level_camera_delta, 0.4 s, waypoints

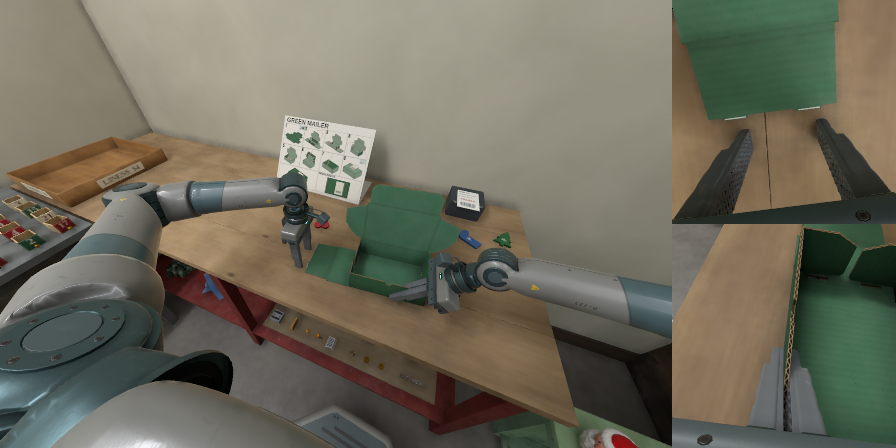R 167 574 322, -62 76 20, 30 -1 96, 3. L -108 582 471, 0 100 0, -29 0 -96, 66. Base. Head 26 43. Camera 594, 0 68 73, 100 0 0

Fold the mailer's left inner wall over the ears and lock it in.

R500512499500500501497 L514502500500505500501 B500500500
